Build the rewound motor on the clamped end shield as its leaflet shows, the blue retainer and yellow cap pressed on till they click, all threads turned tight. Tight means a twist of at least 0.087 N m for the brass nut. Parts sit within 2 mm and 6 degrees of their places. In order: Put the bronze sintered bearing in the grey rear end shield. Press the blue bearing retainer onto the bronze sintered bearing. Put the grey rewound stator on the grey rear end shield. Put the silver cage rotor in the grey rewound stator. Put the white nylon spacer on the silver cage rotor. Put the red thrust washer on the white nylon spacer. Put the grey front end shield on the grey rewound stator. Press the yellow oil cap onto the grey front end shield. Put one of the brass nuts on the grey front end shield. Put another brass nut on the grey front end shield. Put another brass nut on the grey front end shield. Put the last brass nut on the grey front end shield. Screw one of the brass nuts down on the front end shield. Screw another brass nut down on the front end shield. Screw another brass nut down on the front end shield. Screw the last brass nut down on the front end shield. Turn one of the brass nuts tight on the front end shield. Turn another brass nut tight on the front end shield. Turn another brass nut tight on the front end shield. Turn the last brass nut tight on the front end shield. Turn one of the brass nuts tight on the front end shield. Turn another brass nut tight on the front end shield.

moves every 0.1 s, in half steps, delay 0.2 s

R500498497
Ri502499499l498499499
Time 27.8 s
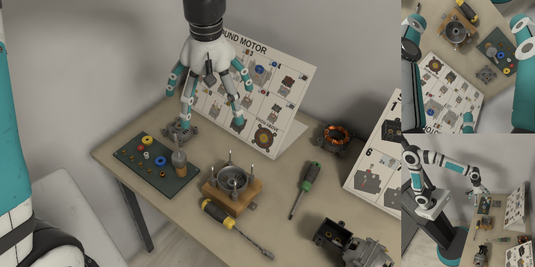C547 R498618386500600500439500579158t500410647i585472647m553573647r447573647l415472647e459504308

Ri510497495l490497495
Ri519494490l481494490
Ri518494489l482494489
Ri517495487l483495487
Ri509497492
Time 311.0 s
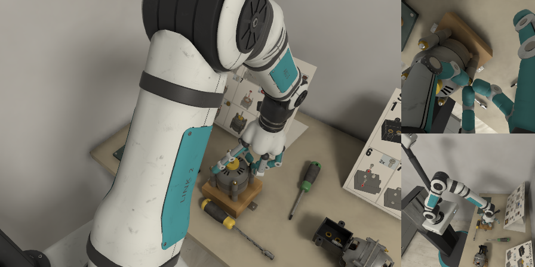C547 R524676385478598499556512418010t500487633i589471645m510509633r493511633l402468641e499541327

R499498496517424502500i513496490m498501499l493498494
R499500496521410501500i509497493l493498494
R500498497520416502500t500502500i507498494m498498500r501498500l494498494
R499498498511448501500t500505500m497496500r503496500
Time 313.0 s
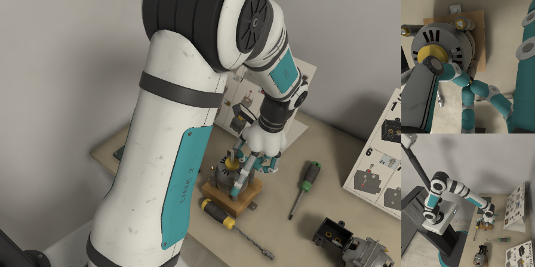C547 R524676385478597499595522478006t500490633i604466637m507509633r494509633l396466637e499540326

Rt500510492i503499498m494492493r506493493l505501503
hold
Rt500511491i503499498m493491492r506492493l503501502
hold
Rt500512490m493491491r507491492l502501502
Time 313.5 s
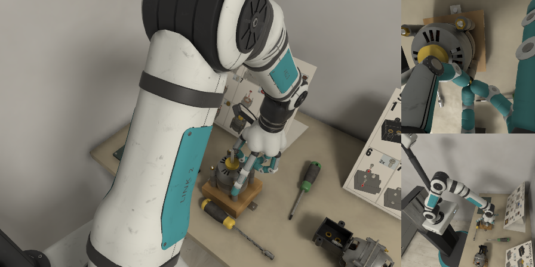C547 R524676385478597499595522478005t500490633i603466637m507509633r494509633l399467638e499540326

hold
Rt500513489i499500501m492490490r507490491l502501501
hold
Rt500513488m492489489r508490490l502501501
hold
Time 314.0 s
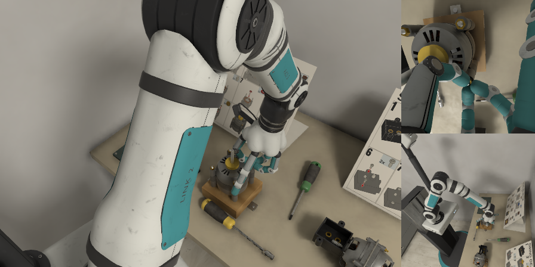C547 R524676385478597499595522478005t500490633i605466636m507509633r494509633l402468641e499540326

Rt500514487i499501500m491488488r508489489l502501501
hold
Rt500515485m491487487r509488488l502501501
hold
Rt500516485i503499498l502500501
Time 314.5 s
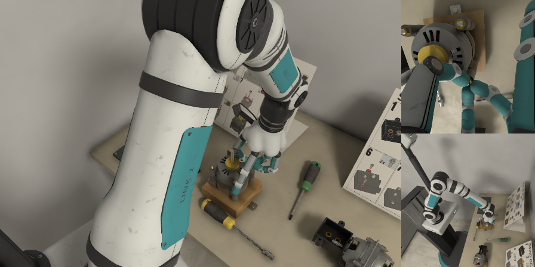C547 R524676385478597499595522478005t500490633i600468640m507509633r493509633l405469642e499540326

Rt500517484i503499498m490486486r509487487l502500502
hold
Rt500517483m490485485r510486486l503501501
Rl501500500
Rt500518482i499500500m489485484l501500500
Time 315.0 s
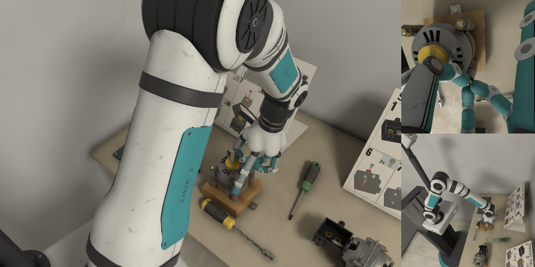C547 R524676385478597499595522478005t500490633i601468640m507509633r493509633l407470644e499540326

Rl502501501
hold
hold
R500500497494526499500
R500500497487552500500
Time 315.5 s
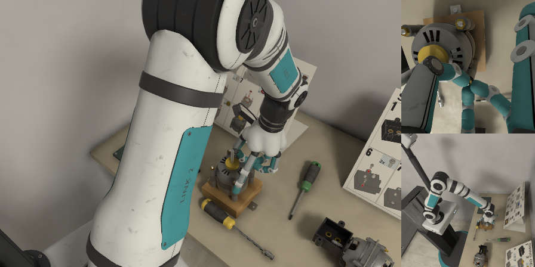C547 R524676385478597499595522478005t500490633i596469643m507509633r493509633l410471645e499540326

R500500497486562499500
R500500497486562499500
R499500498486562499500
R500500497486558499500
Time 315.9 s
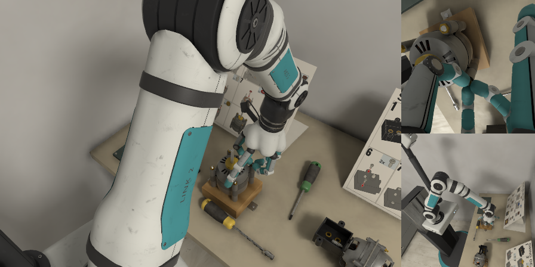C547 R524676385478597499583519448005t500490633i595469643m507509633r493509633l410471645e499540327

R500500497492536499500
hold
hold
R500498497
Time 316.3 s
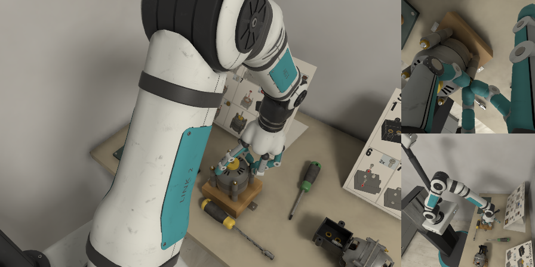C547 R524676385478598499557512419005t500490632i595469643m507509633r494509633l410471645e499541327

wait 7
Rt500517484i504499497m490485484
Rt500509493i502499499m495492493r505493494
Rt500499500i501500500m500499500r500499500
Rm500501500r500501500
Rt500499500m501501500r499501500
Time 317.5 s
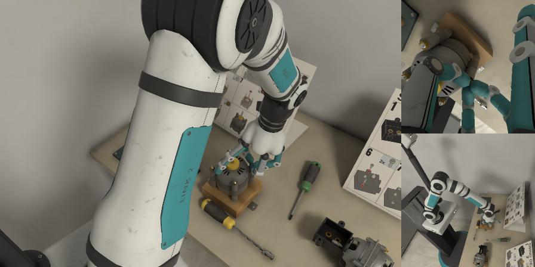C547 R524676385478598499557512419005t500490632i595469643m507509633r494509633l410471645e499540327

Rt500499500m501502500r499502500
Rt500498500i502499499m501502500r499502500l497499499
Rt500497500i506498496r499502500l492497496
Ri509497494l487496492
Ri509497493m500501499l487496492
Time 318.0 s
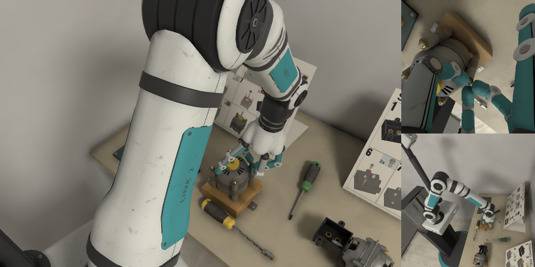C547 R524676385478598499557512418009t500488633i596469642m508510633r492510633l410471645e499541327

Ri505498496m500500499l488496491
R499498498506476501500i507498494l490497492
R500498497514438501500i507498494l496499496
R500500497520414502500l497499498
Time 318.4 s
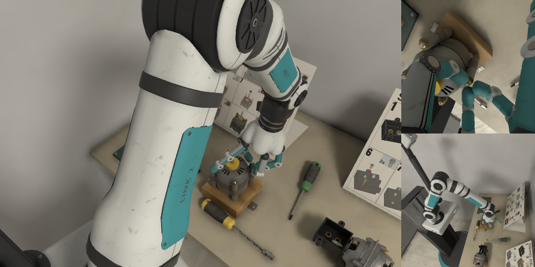C547 R524676385478598499557512419012t500486633i605466636m508511633r492512633l394466635e499541327

R500500497523408502500i504499496r501499499l495498495
R499498498517432502500t500504500m498497500r503496499
R500498497507470499500t500505500m497496500r503495500
R500498497t500505500m497496500r503496500
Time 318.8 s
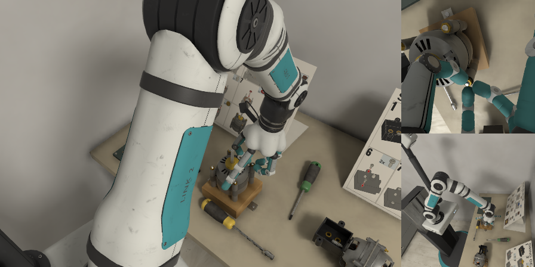C547 R524676385477597499591521465012t500486633i612464630m508511633r492511633l391465633e500541327

Rt500501499m499500499r501500499
Rt500504496i498500502m497497496r502498496l502501502
Rt500505496i497501503m497496496r503496496l504501503
Ri496501504m496496497l504501504
